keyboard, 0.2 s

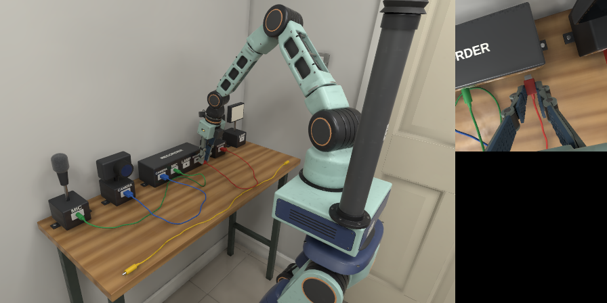R -75 558 1145, -19 97 16, 63 0 78, 20. Base. Camera 622, 2 42 91, 100 -4 0

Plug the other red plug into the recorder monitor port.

> a3 w3 x20
